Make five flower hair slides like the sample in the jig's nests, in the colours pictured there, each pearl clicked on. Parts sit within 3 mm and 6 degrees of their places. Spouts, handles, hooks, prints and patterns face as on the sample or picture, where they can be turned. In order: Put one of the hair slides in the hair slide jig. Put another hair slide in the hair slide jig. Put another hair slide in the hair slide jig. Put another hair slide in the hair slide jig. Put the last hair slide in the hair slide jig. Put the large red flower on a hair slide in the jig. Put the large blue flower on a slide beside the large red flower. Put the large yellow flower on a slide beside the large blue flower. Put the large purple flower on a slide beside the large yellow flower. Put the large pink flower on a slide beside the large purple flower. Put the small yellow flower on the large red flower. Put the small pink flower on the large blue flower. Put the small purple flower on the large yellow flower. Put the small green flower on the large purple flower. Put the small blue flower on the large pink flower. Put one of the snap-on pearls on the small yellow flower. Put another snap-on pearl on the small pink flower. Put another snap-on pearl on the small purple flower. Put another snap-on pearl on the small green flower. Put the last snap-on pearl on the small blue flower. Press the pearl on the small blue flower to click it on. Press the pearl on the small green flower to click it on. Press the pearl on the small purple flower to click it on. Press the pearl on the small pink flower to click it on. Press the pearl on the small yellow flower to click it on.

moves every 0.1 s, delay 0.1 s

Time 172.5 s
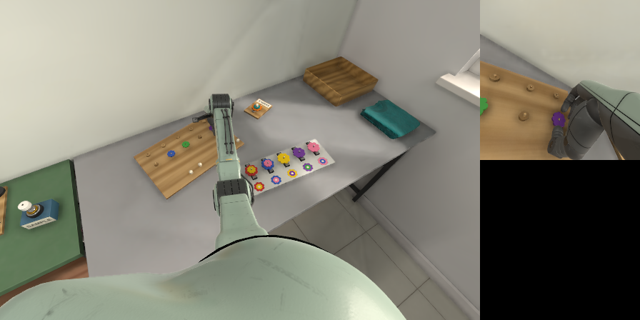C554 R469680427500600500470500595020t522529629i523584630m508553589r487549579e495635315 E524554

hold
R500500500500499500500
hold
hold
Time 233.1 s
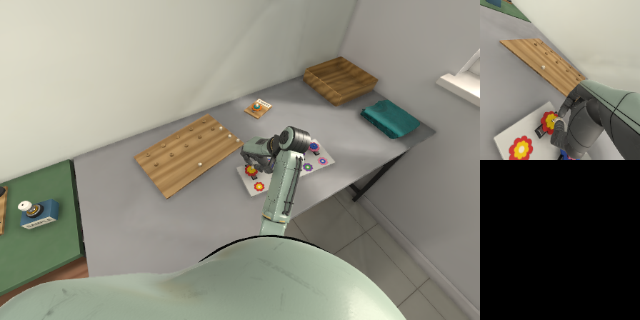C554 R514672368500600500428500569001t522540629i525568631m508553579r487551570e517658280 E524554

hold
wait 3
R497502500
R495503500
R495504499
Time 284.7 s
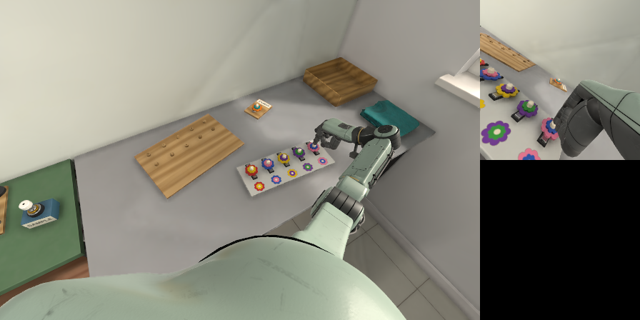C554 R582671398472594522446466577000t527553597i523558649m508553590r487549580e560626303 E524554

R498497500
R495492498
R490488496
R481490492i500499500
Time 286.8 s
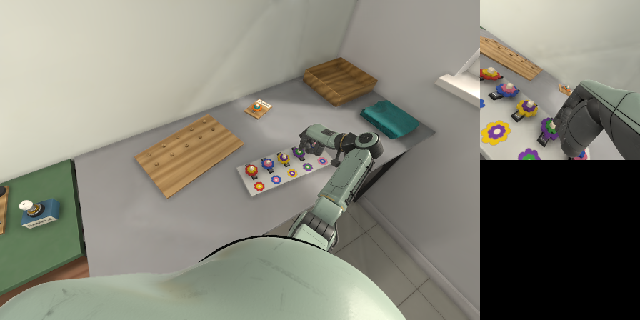C554 R565671391472593522446466577000t527552597i523557649m508553590r487549580e547643294 E524554

R499519500i500502501
R499514500
R499508500i500501500
R499502501
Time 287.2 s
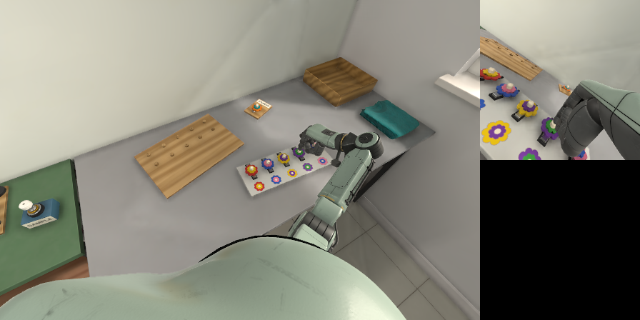C554 R565671390472593522446466577000t527553597i523558649m508553590r487549580e547643293 E524554

R498496500
R495492498i499503501
R490489496i500499500
R481490492
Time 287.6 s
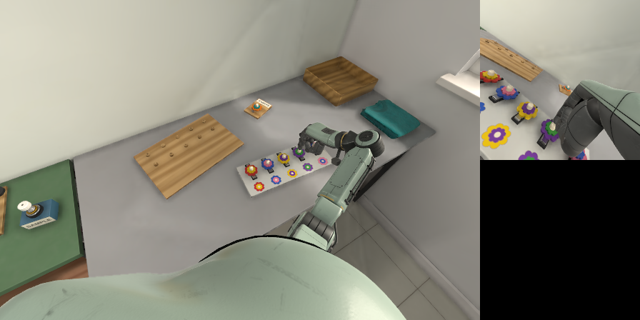C554 R563669389473594521446467577000t527553597i523559649m508553590r487549580e546643292 E524554

R473494488
R470500487
R472505488
R480508491
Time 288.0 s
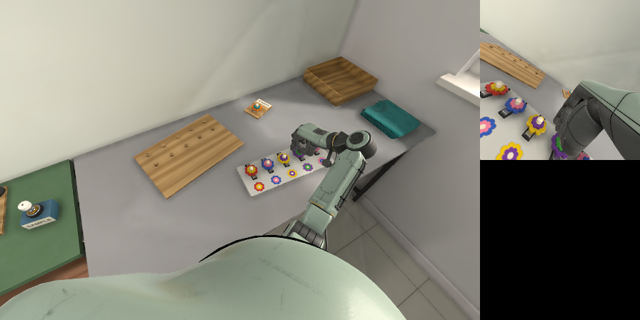C554 R555666385473594521446467577000t527553597i523558649m508553590r487549580e539649287 E524554

R489509495
R496508498
R499507500
R500507500
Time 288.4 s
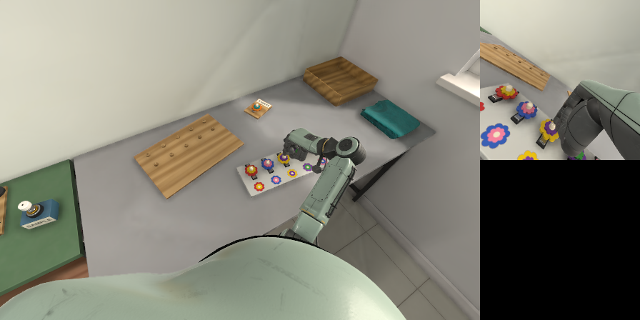C554 R547670382473594521446467577000t527553597i523558649m508553590r487549580e535652283 E524554

R500509500
R500511500
R500514500
R500517500
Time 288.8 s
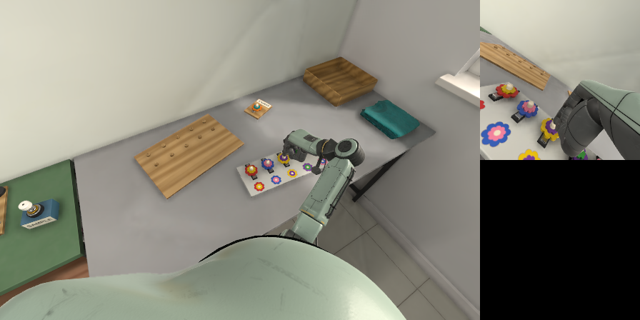C554 R547671382472594522446466577000t527553597i523558649m508553590r487549580e535653284 E524554

R500519500
R500520500
hold
hold
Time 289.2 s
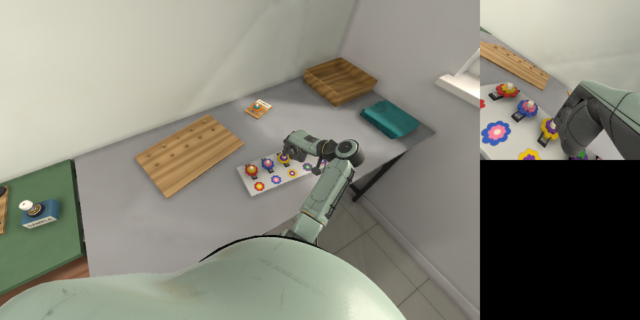C554 R548671383472593523446465576000t527553597i523559649m508553590r487549580e535653284 E524554

R499514500i500498499
R499508500
R499502501
R499496500i500497499
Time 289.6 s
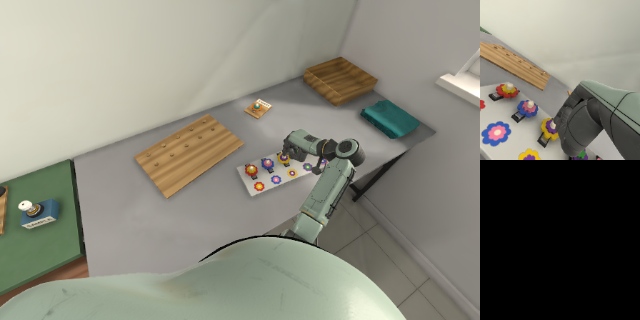C554 R547671382472594522446466577000t527553597i523559649m508553590r487549580e535653284 E524554

R496492498i501496499
R490489495i500498499
R481490492i500501500
R473494489
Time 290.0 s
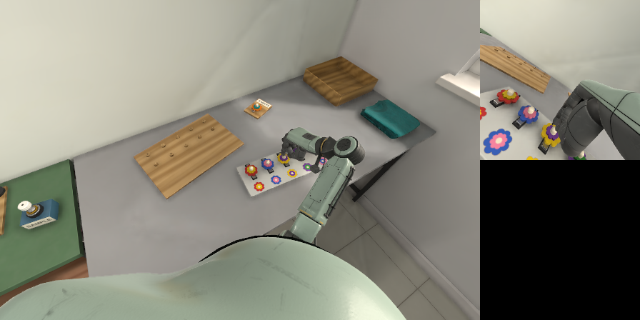C554 R545668381473594521446467577000t527553597i523556649m508553590r487549580e534653283 E524554

R470500487i500502501
R472505487
R480507491
R489508496
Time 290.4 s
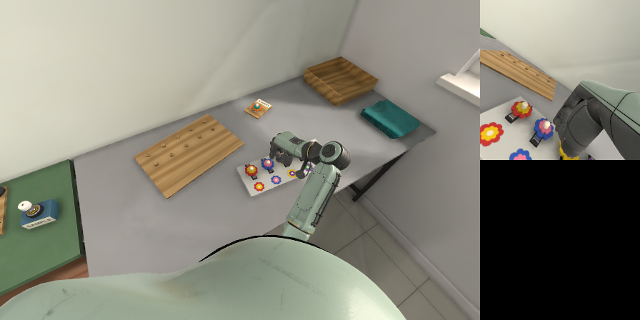C554 R532668375473594521446467577000t527553597i523557649m508553590r487549580e527657277 E524554

R496508499
R499508499
R500508500
R500509500
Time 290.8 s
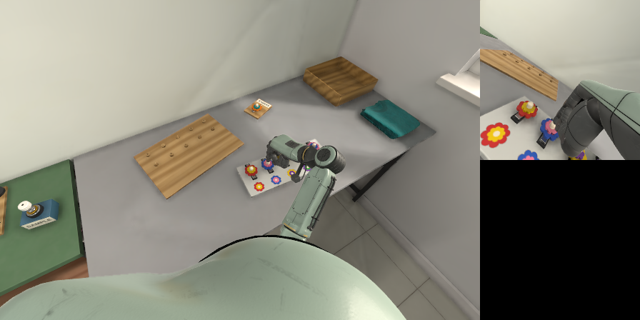C554 R530671374473594521446467577000t527553597i523558649m508553590r487549580e524659274 E524554

R500511500
R500514500
R500517500i499500500
R499519500
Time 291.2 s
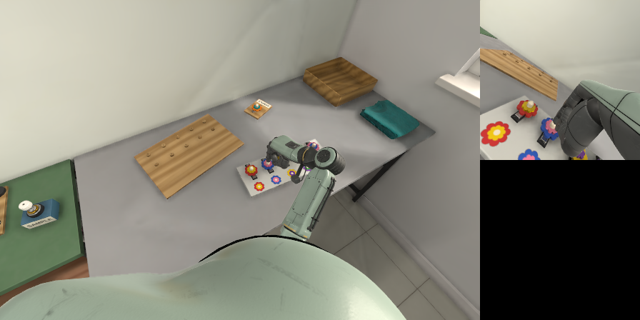C554 R530671375472593522446466577000t527553597i523558649m508553590r487549580e524659275 E524554

R499520500
Ri500499500
hold
hold
R499514501i500498499
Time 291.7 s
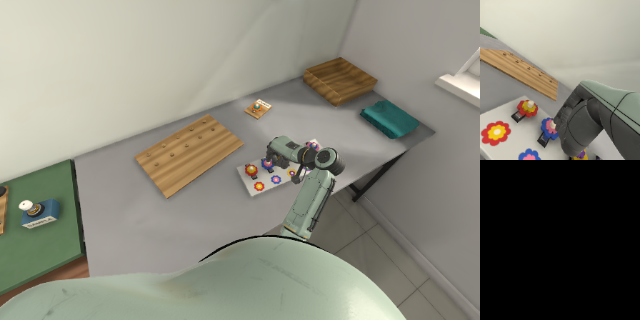C554 R530671376472593523446465576000t527553597i523559649m508553590r487549580e524659275 E524554

R499508501i500497499
R499502501i500498500
R499496500
R495492498i500498499
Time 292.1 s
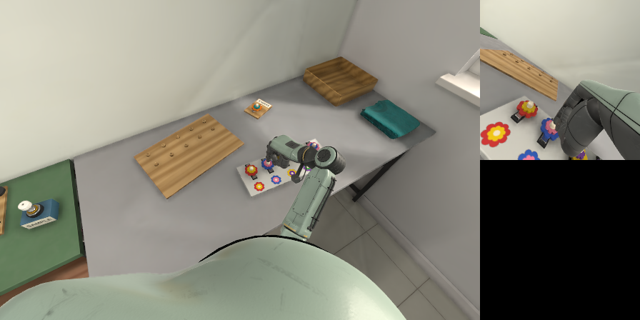C554 R530671375472594522446466577000t527553597i523558649m508553590r487549580e524659274 E524554

R490489496
R482490491i500501500
R474494488
R470500487
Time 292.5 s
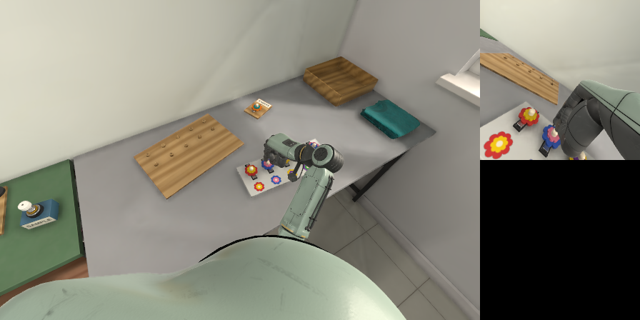C554 R525667372473594521446467577000t527552597i523556648m508553590r487549580e522660273 E524554

R472504487
R480507491
R489509495
R496509498
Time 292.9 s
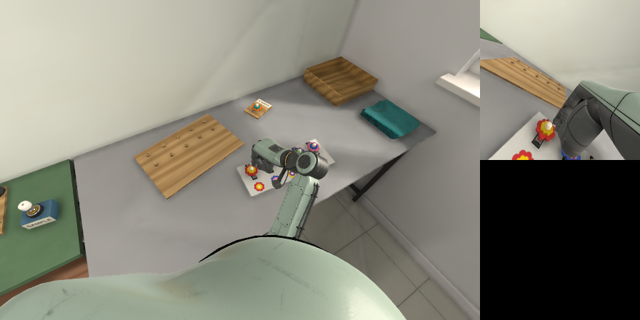C554 R515668368473594521446467577000t527552597i523556648m508553590r487549580e516662266 E524554

R499508500
R500507500
R500509500i499502501
R500511500i499503501
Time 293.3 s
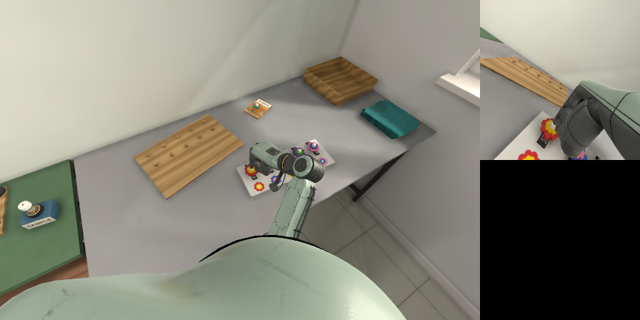C554 R513671367473594521446467577000t527552597i524556648m508553590r487549580e515663264 E524554

R500514500
R500517501
R500520501
hold
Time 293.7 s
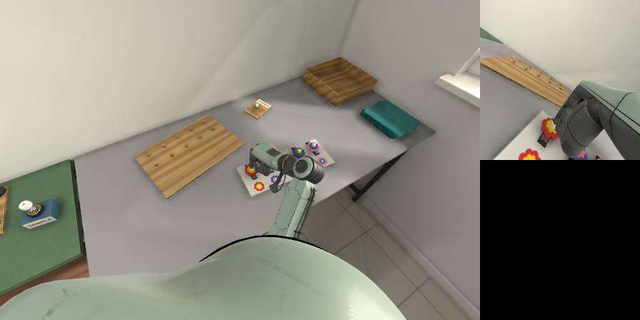C554 R513671368472593522446465576000t527553597i523557649m508553590r487549580e515663265 E524554

R499520501
hold
hold
R499514502
R499508502
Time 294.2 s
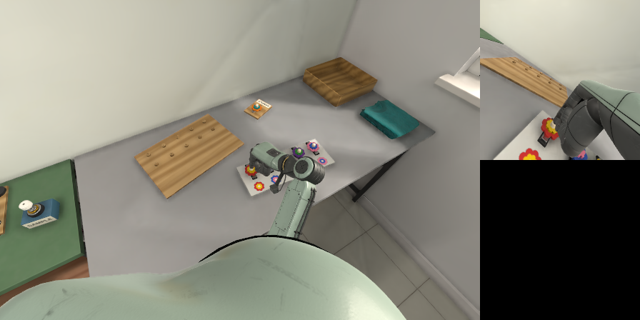C554 R513671368472593523446465576000t527553597i523558649m508553590r487549580e515663265 E524554

R499502502
R500495501
R504485502
R511476505499501499500
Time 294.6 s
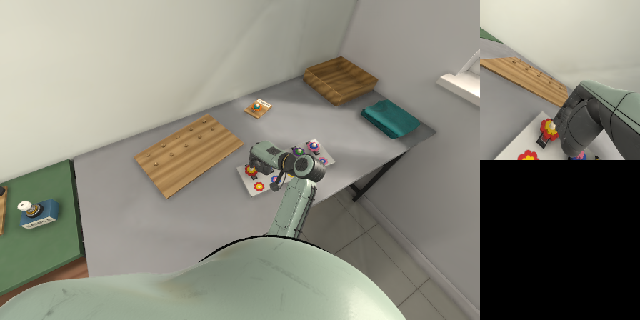C554 R513669367472594521446467577000t527553597i523558649m508553590r487549580e515663264 E524554

R523474510498502497500i500499500
R534475515497503496500
R540479517496504495500
R542482517495505495500
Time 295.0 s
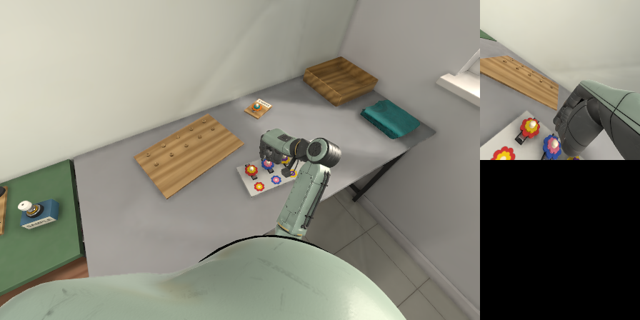C554 R525658372477596519447472580000t527553597i523557649m508553590r487549580e522659274 E524554

R542485518495505495500
R542487518496504495500
R544489518496504495500
R544490519496504495500
